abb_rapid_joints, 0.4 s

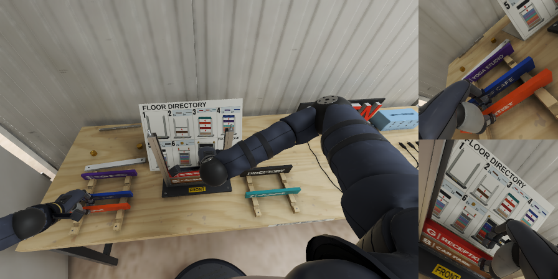R joints 77 34 -112 122 21 -87 116, 470 -105 134, 14 1 -99, 97 -21 13, 24, tips 15 27 124, 24 66 125, 6 67 125, -10 40 66, -22 39 59. L joints 74 68 -119 104 20 -26 75, 476 337 42, 0 0 -100, -98 20 0, 6, tips 14 -37 124, 21 -58 125, 7 -58 125, -9 -33 65, -21 -40 53. Torso joints 730. Base. Head -17 49. Camera 125 -23 698, 63 -19 -76, -29 -96 0
T_ROB_R: MoveAbsJ [76.7,33.7,-112.1,122.1,20.9,-87.0,116.3], vmax, fine, tool0;
T_ROB_R: g_MoveTo 24.3;
T_ROB_R: Set_thumb [14.9,27.1,124.5];
T_ROB_R: Set_index [23.8,66.1,125.5];
T_ROB_R: Set_middle [6.1,66.6,125.2];
T_ROB_R: Set_ring [-10.2,39.9,66.4];
T_ROB_R: Set_little [-21.5,39.4,59.2];
T_ROB_L: MoveAbsJ [73.9,68.3,-119.1,104.4,19.9,-26.1,74.5], vmax, fine, tool0;
T_ROB_L: g_MoveTo 5.7;
T_ROB_L: Set_thumb [13.9,-37.0,124.4];
T_ROB_L: Set_index [21.3,-57.7,125.4];
T_ROB_L: Set_middle [6.9,-57.7,124.6];
T_ROB_L: Set_ring [-9.3,-33.4,65.2];
T_ROB_L: Set_little [-21.0,-39.8,53.2];
Set_torso [729.8];
Set_base [0.0,0.0,0.0];
Set_head [-16.9,49.0];

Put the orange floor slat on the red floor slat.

T_ROB_R: MoveAbsJ [76.4,31.6,-112.9,128.3,19.2,-94.2,120.9], vmax, fine, tool0;
T_ROB_R: g_MoveTo 24.5;
T_ROB_R: Set_thumb [14.9,27.2,124.5];
T_ROB_R: Set_index [23.8,66.7,125.4];
T_ROB_R: Set_middle [6.1,66.7,125.1];
T_ROB_R: Set_ring [-10.3,39.3,65.9];
T_ROB_R: Set_little [-21.3,39.6,59.1];
T_ROB_L: MoveAbsJ [80.4,70.9,-121.5,108.7,27.0,-28.3,68.4], vmax, fine, tool0;
T_ROB_L: g_MoveTo 0.0;
T_ROB_L: Set_thumb [19.5,-73.0,105.6];
T_ROB_L: Set_index [20.5,-38.8,116.6];
T_ROB_L: Set_middle [4.8,-39.2,114.2];
T_ROB_L: Set_ring [-9.4,-33.6,65.0];
T_ROB_L: Set_little [-20.8,-39.8,53.4];
Set_torso [730.6];
